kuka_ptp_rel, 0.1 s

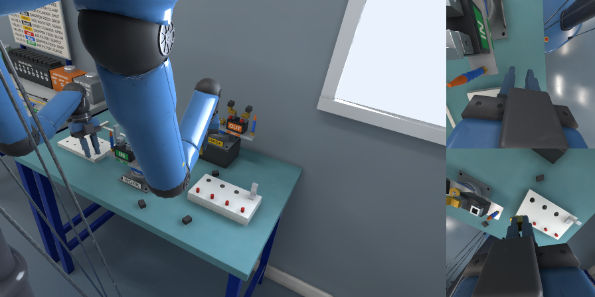R joints -14 15 98 6 -103 -23, 536 -78 213, 14 13 -98, 63 -77 -1, 11. L joints 25 3 92 15 -108 -129, 400 304 103, -10 -32 -94, -96 29 0, 25. Torso joints 837. Base. Camera -227 -508 779, 76 35 -55, 47 -88 10

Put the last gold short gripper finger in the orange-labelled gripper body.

R: PTP_REL {A1 -2.65, A2 -0.17, A3 1.25, A4 -1.51, A5 -0.73, A6 6.67}
R: GRIP(0.0)
L: PTP_REL {A1 -0.06, A2 0.01, A3 0.00, A4 -0.01, A5 0.00, A6 0.06}
